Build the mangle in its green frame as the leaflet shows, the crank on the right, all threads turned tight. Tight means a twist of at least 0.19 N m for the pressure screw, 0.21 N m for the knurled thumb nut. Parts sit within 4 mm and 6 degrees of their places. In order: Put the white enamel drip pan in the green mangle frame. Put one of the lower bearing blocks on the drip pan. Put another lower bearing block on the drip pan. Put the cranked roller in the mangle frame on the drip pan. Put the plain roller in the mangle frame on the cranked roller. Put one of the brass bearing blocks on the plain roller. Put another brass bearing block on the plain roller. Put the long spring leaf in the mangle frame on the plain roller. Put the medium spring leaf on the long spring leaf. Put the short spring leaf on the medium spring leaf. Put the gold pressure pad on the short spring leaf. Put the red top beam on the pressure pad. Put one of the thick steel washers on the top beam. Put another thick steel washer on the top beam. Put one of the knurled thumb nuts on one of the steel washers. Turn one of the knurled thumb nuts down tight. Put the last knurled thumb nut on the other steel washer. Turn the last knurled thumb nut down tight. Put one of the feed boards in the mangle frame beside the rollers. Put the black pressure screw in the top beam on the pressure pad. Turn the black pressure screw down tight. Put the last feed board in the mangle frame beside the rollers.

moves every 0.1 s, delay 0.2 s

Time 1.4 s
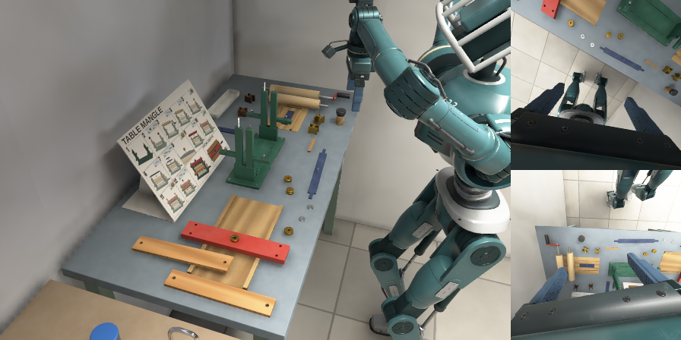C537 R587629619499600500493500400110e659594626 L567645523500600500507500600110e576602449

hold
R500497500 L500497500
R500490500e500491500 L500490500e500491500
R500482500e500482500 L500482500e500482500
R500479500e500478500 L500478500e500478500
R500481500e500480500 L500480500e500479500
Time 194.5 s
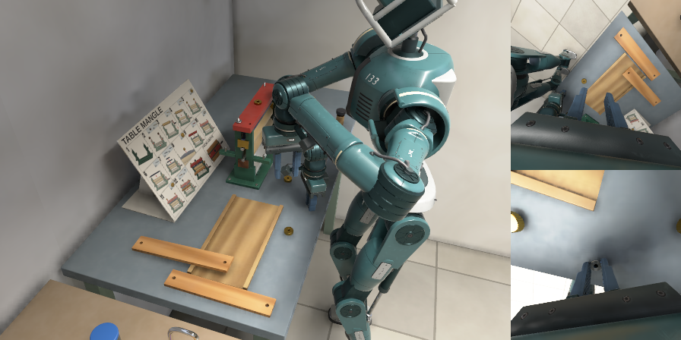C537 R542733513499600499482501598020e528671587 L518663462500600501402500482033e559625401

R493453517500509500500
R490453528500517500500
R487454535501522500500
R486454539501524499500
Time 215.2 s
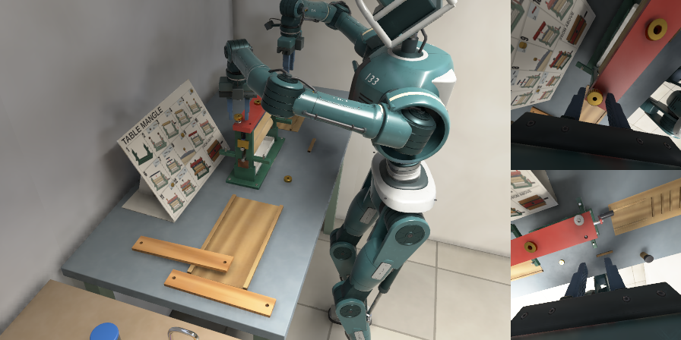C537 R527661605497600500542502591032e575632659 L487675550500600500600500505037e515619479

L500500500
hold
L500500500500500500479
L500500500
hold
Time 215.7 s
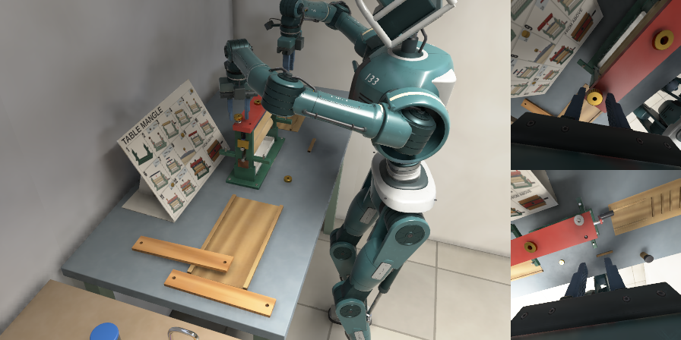C537 R527662605497600500542502591032e575632659 L487675550499600500599501512037e515618479

hold
L502500500500509500500
L502500500500530499500
L502500500499548499500
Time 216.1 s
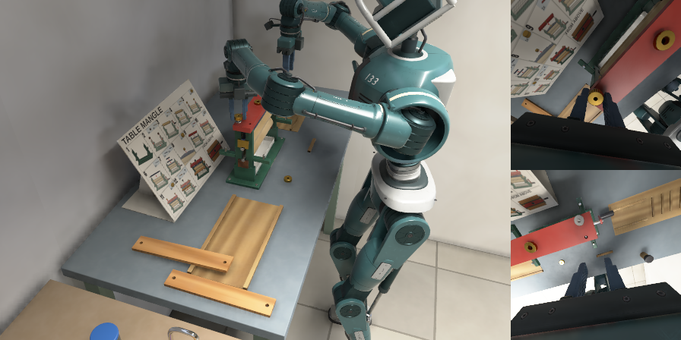C537 R527662605497600500542502591032e575632659 L487675550499600500599501513027e515618479

L502500500499555500500
L501500500499556500500
L501500501500556500500
L501500501500556500500
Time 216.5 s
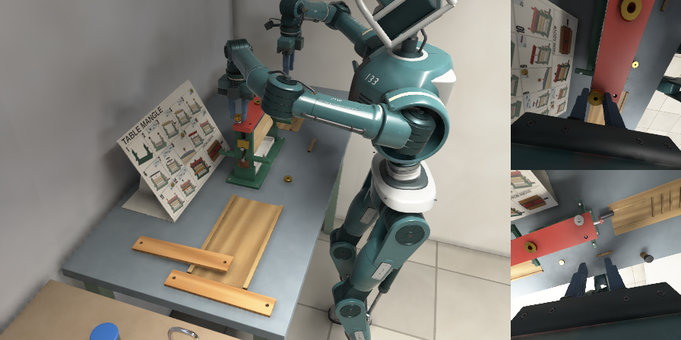C537 R527662605497600500542502591032e575632659 L487675550499600500589501454026e514620479

L501500501499555499500
L501500501499555500500
L500500501500556500500
L500500501500556500500
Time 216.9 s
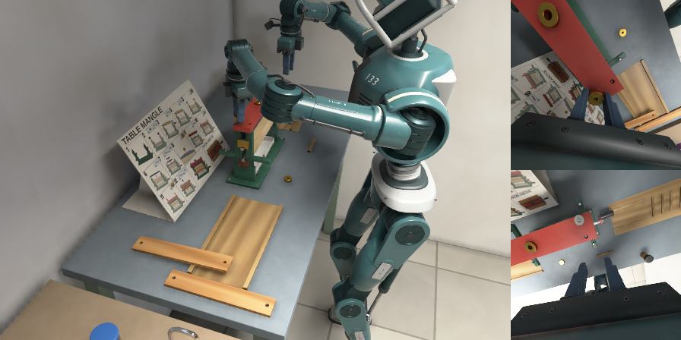C537 R527661605497600500542502591032e575632659 L487675549499600500526500403026e514622479

L500500502499556500500
L500500502499556500500
L501500502500555500500
L501500502500556500500
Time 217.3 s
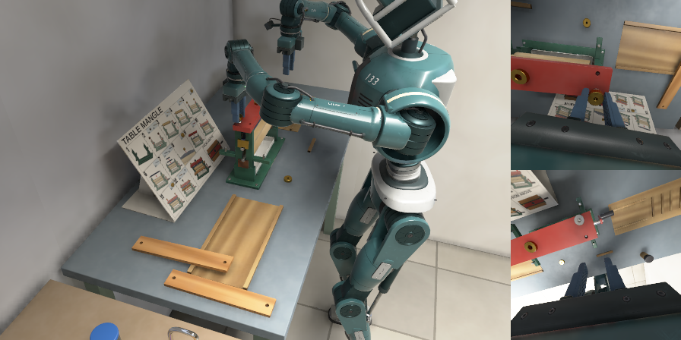C537 R527661605497600500542502591032e575632659 L487675549499600500446500416026e513624479

L501500503499556500500
L501500503499556500500
L501500503500556500500
L502500503500556499500
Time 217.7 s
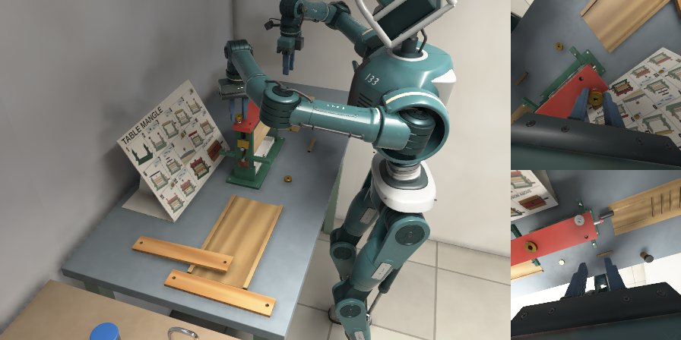C537 R527661605497600500542501591032e575632659 L487675549499600500402499482026e513626479

L502500503500556499500
L502500503500556499500
L503500503500556499500
L503500503500556499500
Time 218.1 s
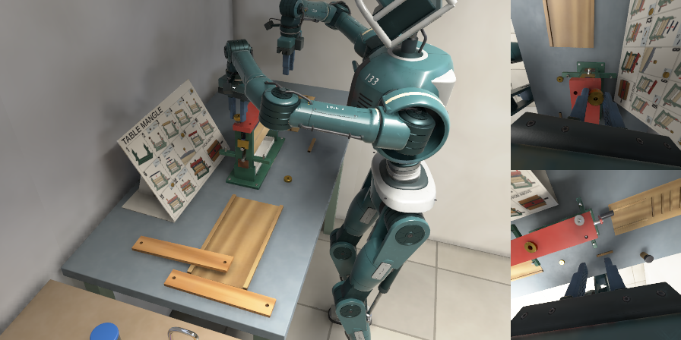C537 R527662605497600500542501591032e575632659 L487675549499600500420499561026e513627479

L503500502500556499500
L503500502499556499500
L503500502499556499500
L503500502499556499500
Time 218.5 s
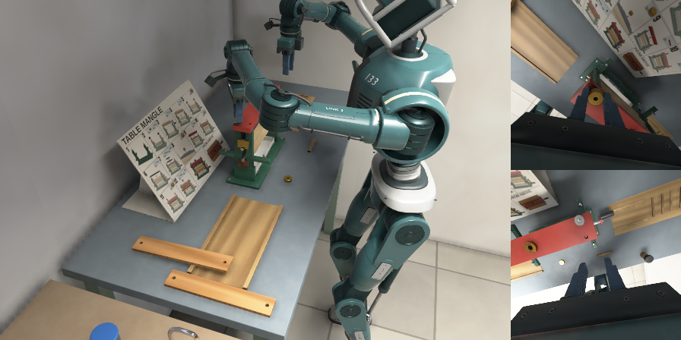C537 R527662605497600500542501591032e575632659 L487675549499600501491499600026e513628479

L503500501499555499500
L503500501499547499500
L503499501500526500500
L503499501500508500500
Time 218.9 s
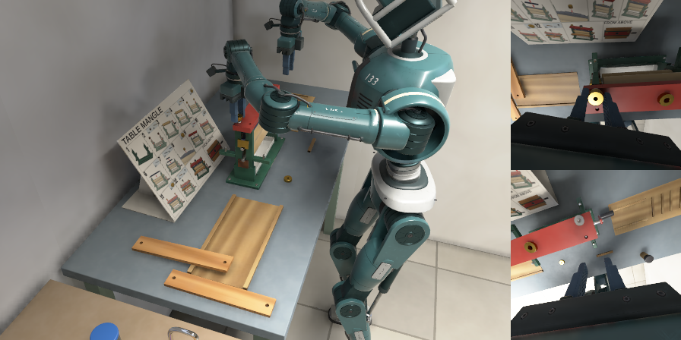C537 R527662605497600500542502591032e575632659 L487676550499600501567500574026e513629479

hold
hold
L501500500500500500500
hold
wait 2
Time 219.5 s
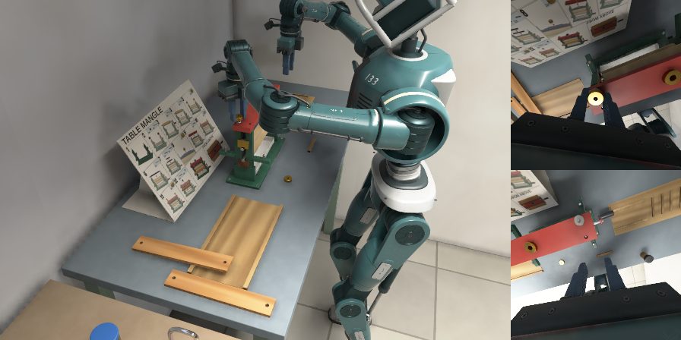C537 R527662605497600500542502591032e575632659 L487676550499600501582500557026e513629479

L500500500
hold
hold
hold
L500500500500500500511
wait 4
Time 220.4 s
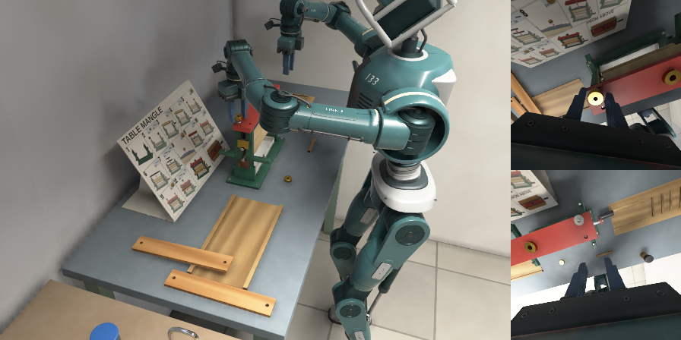C537 R527662605497600500542502591032e575632659 L487676550499600501582500557037e513629479

L501500500
L502500501500498500500
L502500501500479499500
L501500500500458499500
L500500500500447500500
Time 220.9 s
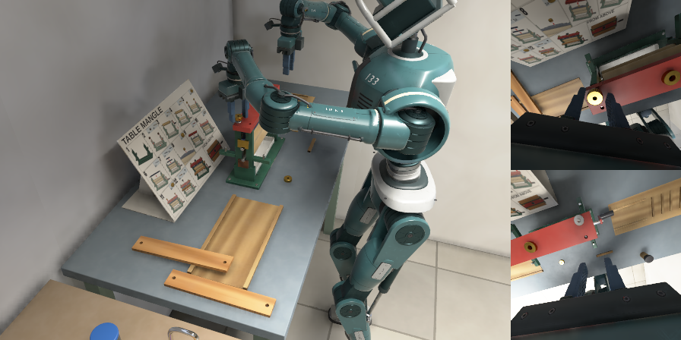C537 R527662605497600500542502591032e575632659 L487676550499600501579500561037e513629479

L500500500501445500500
L500500500501445500500
L500500500500444500500
L500500500500445500500
